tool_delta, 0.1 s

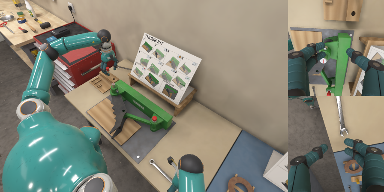R 145 746 161, 1 100 0, 80 -1 60, 36, tips 0 -27 146, 12 26 147, -12 27 146. L -212 679 807, 0 100 0, 68 0 73, 46, tips 0 32 145, 12 -31 147, -12 -31 147. Base. Camera 900, 0 75 66, 100 0 0

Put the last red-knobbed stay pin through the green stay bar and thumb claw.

R500500500500500500501t500499500i500500500m500500500 L545522518500501500501t500501500i500500500m500500500 B500500500
